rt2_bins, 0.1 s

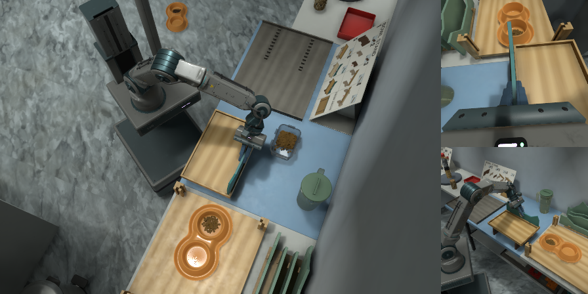R 612 137 143, 32 -56 -77, -87 -50 1, 7. Base. Camera 1022 -195 1502, -34 20 -92, 57 82 -4

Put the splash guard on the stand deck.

0 128 128 128 128 128 128 255 128 128 128
